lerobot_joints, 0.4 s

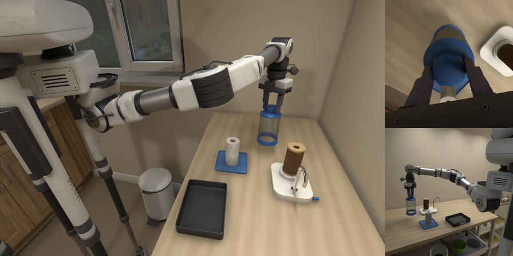R joints 36 105 -89 73 -76 94 15, 850 18 220, 1 0 -100, 39 -92 1, 46. Torso joints 677. Base. Camera 406 -607 555, 16 85 -50, 97 -22 -6
{"j1.pos": 35.6, "j2.pos": 105.3, "j3.pos": -89.5, "j4.pos": 72.7, "j5.pos": -76.0, "j6.pos": 94.5, "j7.pos": 14.8, "grip.pos": 42, "t1.pos": 677.4, "forward.pos": 0.0, "left.pos": 0.0, "turn_left.pos": 0.0}

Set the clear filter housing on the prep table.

{"j1.pos": 36.4, "j2.pos": 102.9, "j3.pos": -92.2, "j4.pos": 74.9, "j5.pos": -77.2, "j6.pos": 90.6, "j7.pos": 29.2, "grip.pos": 31, "t1.pos": 677.5, "forward.pos": -0.1, "left.pos": 0.0, "turn_left.pos": 0.0}
